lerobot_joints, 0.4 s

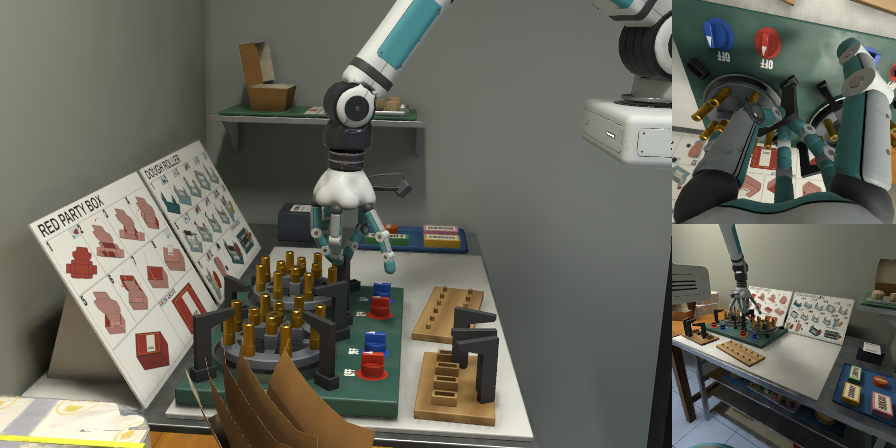R joints -19 49 95 -5 35 -21, 600 179 160, 3 -4 -100, 71 70 0, 6, tips 0 -10 146, 89 -29 145, 7 10 146, -6 9 147, -90 -30 145. Torso joints 828. Base. Camera 497 1464 525, 9 -97 -24, -100 -9 2
{"j1.pos": -19.4, "j2.pos": 49.1, "j3.pos": 94.9, "j4.pos": -4.7, "j5.pos": 34.8, "j6.pos": -21.4, "grip.pos": 4, "thumb_x.pos": 0.0, "thumb_y.pos": -10.5, "thumb_z.pos": 146.2, "index_x.pos": 88.6, "index_y.pos": -28.9, "index_z.pos": 145.2, "middle_x.pos": 6.6, "middle_y.pos": 9.7, "middle_z.pos": 146.0, "ring_x.pos": -6.4, "ring_y.pos": 9.4, "ring_z.pos": 146.6, "little_x.pos": -90.5, "little_y.pos": -29.5, "little_z.pos": 144.7, "t1.pos": 827.8, "forward.pos": 0.0, "left.pos": 0.0, "turn_left.pos": 0.0}

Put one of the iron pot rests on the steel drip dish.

{"j1.pos": -19.5, "j2.pos": 49.8, "j3.pos": 94.5, "j4.pos": -4.7, "j5.pos": 34.6, "j6.pos": -22.3, "grip.pos": 0, "thumb_x.pos": 0.0, "thumb_y.pos": 10.0, "thumb_z.pos": 131.4, "index_x.pos": 88.7, "index_y.pos": -28.9, "index_z.pos": 145.1, "middle_x.pos": -2.5, "middle_y.pos": -6.1, "middle_z.pos": 134.9, "ring_x.pos": 2.7, "ring_y.pos": -8.4, "ring_z.pos": 134.5, "little_x.pos": -88.9, "little_y.pos": -29.2, "little_z.pos": 145.4, "t1.pos": 827.8, "forward.pos": 0.0, "left.pos": 0.1, "turn_left.pos": 0.0}
